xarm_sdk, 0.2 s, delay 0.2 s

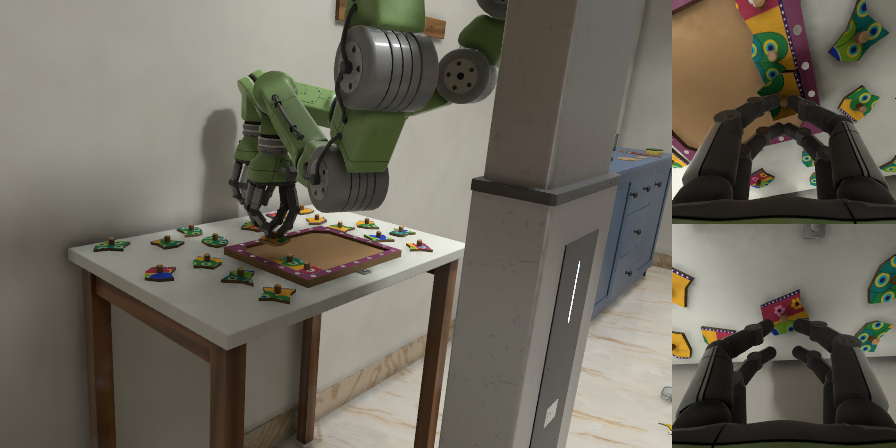R 585 -52 66, 0 0 -100, 3 100 0, 20, tips 18 -18 147, 18 18 147, -18 18 147, -18 -18 147. L 380 80 65, 0 0 -100, 34 94 0, 7, tips 18 11 147, 18 -12 147, -18 -6 145, -18 6 145. Base. Camera -398 803 363, 62 -74 -26, -75 -66 7
right.set_servo_cartesian([585.3, -52.4, 66.3, -180.0, 0.2, 178.5])
right.set_gripper_position(137)
right.move_thumb(18.4, -18.1, 146.9)
right.move_index(18.4, 18.2, 146.8)
right.move_middle(-18.4, 17.5, 146.7)
right.move_ring(-18.4, -17.7, 146.6)
left.set_servo_cartesian([379.9, 79.9, 65.3, -180.0, 0.1, 160.2])
left.set_gripper_position(48)
left.move_thumb(18.4, 10.7, 147.1)
left.move_index(18.4, -12.4, 147.4)
left.move_middle(-18.4, -5.9, 145.4)
left.move_ring(-18.4, 6.0, 145.5)
base.move(0.0, 0.0, 0.0)

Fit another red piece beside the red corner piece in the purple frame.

right.set_servo_cartesian([590.8, -52.6, 62.3, -180.0, -0.2, 178.5])
right.move_thumb(18.4, -18.6, 146.1)
right.move_index(18.4, 17.9, 146.1)
right.move_middle(-18.4, 17.3, 146.9)
right.move_ring(-18.4, -17.4, 146.9)
left.set_servo_cartesian([385.8, 80.2, 62.6, -179.9, -0.3, 160.3])
left.set_gripper_position(4)
left.move_thumb(18.4, 2.7, 143.9)
left.move_index(18.4, 0.5, 142.5)
left.move_middle(-18.4, 0.8, 142.0)
left.move_ring(-18.4, -0.7, 142.1)
